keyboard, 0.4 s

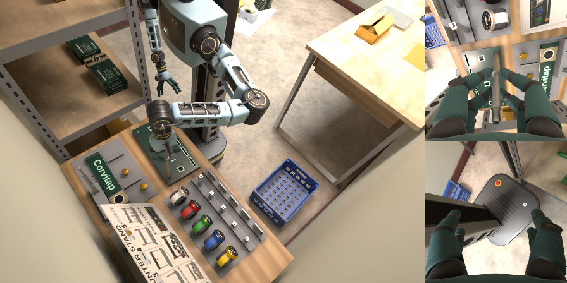R -155 1289 1140, 30 79 -53, -88 45 16, 112, tips 19 -66 131, 19 66 131, -19 66 131, -19 -66 131. L -91 835 456, 0 100 0, -89 0 -46, 9, tips 18 13 130, 19 -13 130, -19 -6 128, -19 5 128. Base. Camera 1880, 8 85 52, 100 -9 0

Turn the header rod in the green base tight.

L> a4 s5 q20 thumb 0 10 4 index 0 -16 6 middle 0 -8 3 ring 0 8 3
